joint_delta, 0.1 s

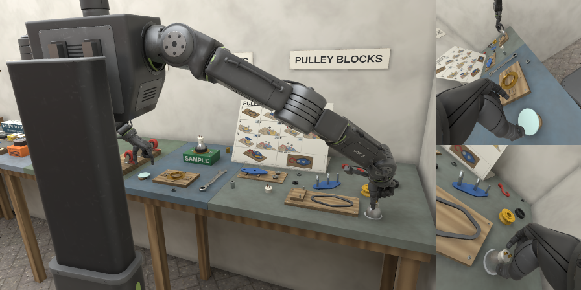R joints -10 63 -11 39 129 -29 -62, 300 -710 45, 0 0 -100, 94 -34 0, 21, tips 12 16 104, 12 63 105, 5 37 62, -9 34 56, -18 33 50. L joints 86 36 -144 92 -1 12 66, 432 152 71, 1 0 -100, -13 99 -1, 39, tips 12 -4 105, 13 -74 106, 5 -36 63, -8 -34 55, -18 -33 50. Torso joints 922. Base. Camera -649 -507 543, 91 28 -32, 28 -96 -5

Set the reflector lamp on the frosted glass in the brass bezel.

R497501501503501501501501t500500500i500500500m500500501r500500500l500499500 L430462539367384657470499t500500500i500500500m500500499r500500500l500500500 B500500500
